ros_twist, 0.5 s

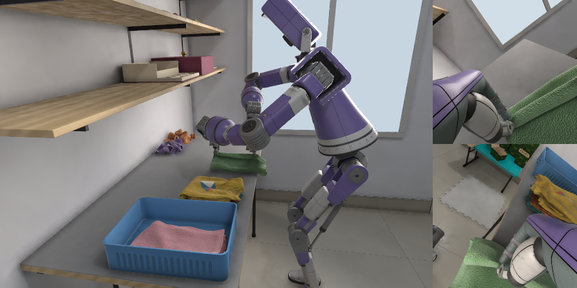R 298 16 84, -1 -18 -98, 4 98 -19, 0, tips 14 40 123, 16 55 124, 6 45 62, -10 43 56. L 487 19 84, 0 -19 -98, 0 98 -19, 0, tips 15 -38 123, 16 -55 124, 7 -45 63, -10 -43 56. Base. Camera 184 1309 569, 22 -92 -32, -98 -22 -3

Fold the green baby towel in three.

right_twist: {linear: {x: 0.001, y: -0.043, z: -0.050}, angular: {x: -0.03, y: 0.00, z: 0.00}}
right_gripper: {position: 0.000}
right_thumb: {thumb_x: 0.000, thumb_y: 0.000, thumb_z: 0.000}
right_index: {index_x: 0.000, index_y: 0.000, index_z: 0.000}
right_middle: {middle_x: 0.000, middle_y: 0.000, middle_z: 0.000}
right_ring: {ring_x: 0.000, ring_y: 0.000, ring_z: 0.000}
left_twist: {linear: {x: 0.000, y: -0.041, z: -0.048}, angular: {x: -0.01, y: 0.00, z: 0.00}}
left_gripper: {position: 0.000}
left_thumb: {thumb_x: 0.000, thumb_y: 0.000, thumb_z: 0.000}
left_index: {index_x: 0.000, index_y: 0.000, index_z: 0.000}
left_middle: {middle_x: 0.000, middle_y: 0.000, middle_z: 0.000}
left_ring: {ring_x: 0.000, ring_y: 0.000, ring_z: 0.000}
cmd_vel: {linear: {x: 0.000, y: 0.000}, angular: {z: 0.000}}
